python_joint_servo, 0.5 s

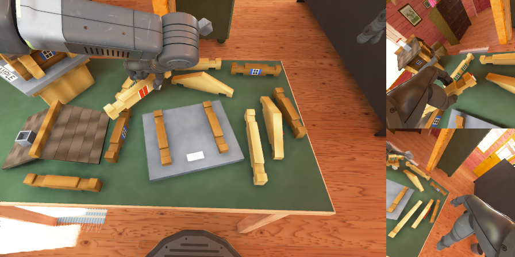R joints 140 68 -83 126 -83 98 -122, 386 -263 296, 0 0 -100, 100 0 0, 96, tips 15 -12 123, 24 105 124, 6 106 125, -10 40 67, -22 39 60. L joints 120 18 -112 100 69 -101 128, 554 126 97, 11 12 -99, -62 -77 -16, 18, tips 15 -30 124, 23 -63 125, 7 -63 125, -10 -43 56, -22 -42 50. Torso joints 172. Base. Camera 161 0 459, 55 2 -83, 2 -100 -1
right.servo_j([2.451, 1.195, -1.440, 2.199, -1.447, 1.705, -2.127])
right.gripper.move(0.096)
right.move_thumb(0.015, -0.012, 0.123)
right.move_index(0.024, 0.105, 0.124)
right.move_middle(0.006, 0.106, 0.125)
right.move_ring(-0.010, 0.040, 0.067)
right.move_little(-0.022, 0.039, 0.060)
left.servo_j([2.088, 0.320, -1.949, 1.739, 1.213, -1.767, 2.241])
left.gripper.move(0.018)
left.move_thumb(0.015, -0.030, 0.124)
left.move_index(0.023, -0.063, 0.125)
left.move_middle(0.007, -0.063, 0.125)
left.move_ring(-0.010, -0.043, 0.056)
left.move_little(-0.022, -0.042, 0.050)
torso.move(0.172)
base.move(0.000, 0.000, 0.000)

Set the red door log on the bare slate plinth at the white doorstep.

right.servo_j([2.456, 1.193, -1.437, 2.196, -1.443, 1.709, -2.127])
right.move_index(0.023, 0.106, 0.124)
right.move_ring(-0.010, 0.041, 0.066)
left.servo_j([2.115, 0.249, -1.886, 2.003, 1.193, -1.733, 2.271])
left.gripper.move(0.003)
left.move_thumb(0.016, -0.047, 0.119)
left.move_index(0.022, -0.054, 0.122)
left.move_middle(0.006, -0.055, 0.122)
left.move_ring(-0.010, -0.042, 0.056)
left.move_little(-0.021, -0.041, 0.051)
torso.move(0.170)
